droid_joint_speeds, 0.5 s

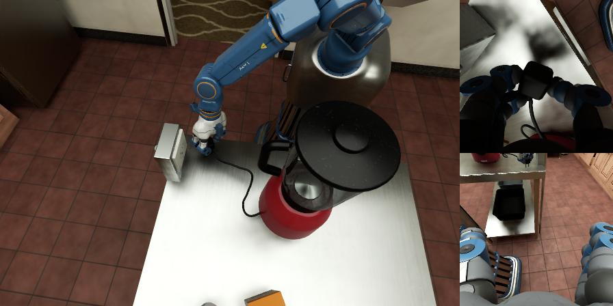R joints 13 31 4 111 49 59 -42, 444 -66 193, 0 89 -45, 100 -2 -4, 115, tips 0 -72 116, 15 70 117, -15 70 117. L joints 53 32 16 98 -55 42 58, 379 544 54, -1 22 -97, -51 -84 -19, 23, tips 0 23 114, 18 -23 117, -16 -23 116. Torso joints 316. Camera 232 902 725, 10 -45 -89, -97 -26 2

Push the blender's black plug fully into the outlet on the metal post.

[0.00, 0.00, 0.00, 0.00, 0.00, 0.00, 0.00, 0.00, 0.000, 0.000, 0.000, 0.000, 0.000, 0.000, 0.000, 0.000, 0.000, 0.02, -0.07, 0.01, 0.04, 0.04, 0.01, -0.04, 0.93, 0.000, 0.003, 0.003, -0.001, -0.002, 0.000, 0.002, -0.003, 0.002, 0.000]
